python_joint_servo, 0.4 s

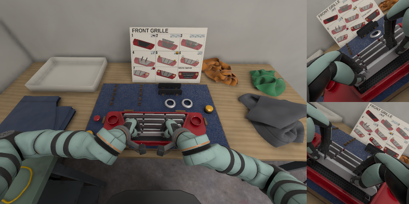R joints 33 32 -50 139 41 -112 114, 382 -38 67, 10 33 -94, 99 -1 10, 1, tips 12 33 104, 17 47 105, 3 47 106. L joints 53 45 -65 140 53 -114 132, 383 62 68, 7 -22 -97, -100 1 -8, 1, tips 13 -33 105, 18 -46 105, 3 -46 106. Torso joints 205. Base. Head 0 41. Camera 165 0 539, 62 0 -78, 0 -100 0
right.servo_j([0.579, 0.557, -0.868, 2.419, 0.718, -1.952, 1.984])
right.gripper.move(0.001)
right.move_thumb(0.012, 0.033, 0.104)
right.move_index(0.017, 0.047, 0.105)
right.move_middle(0.003, 0.047, 0.106)
left.servo_j([0.917, 0.789, -1.130, 2.447, 0.932, -1.990, 2.303])
left.gripper.move(0.001)
left.move_thumb(0.013, -0.033, 0.105)
left.move_index(0.018, -0.046, 0.105)
left.move_middle(0.003, -0.046, 0.106)
torso.move(0.205)
base.move(0.000, 0.000, 0.000)
head.move(-0.001, 0.722)

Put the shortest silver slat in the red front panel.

right.servo_j([0.559, 0.553, -0.906, 2.406, 0.641, -1.934, 1.990])
right.gripper.move(0.000)
right.move_thumb(0.014, 0.048, 0.099)
right.move_index(0.017, 0.039, 0.102)
right.move_middle(0.004, 0.041, 0.103)
left.servo_j([0.892, 0.800, -1.158, 2.433, 0.840, -1.913, 2.259])
left.gripper.move(0.000)
left.move_thumb(0.015, -0.048, 0.099)
left.move_index(0.017, -0.039, 0.102)
left.move_middle(0.004, -0.041, 0.103)
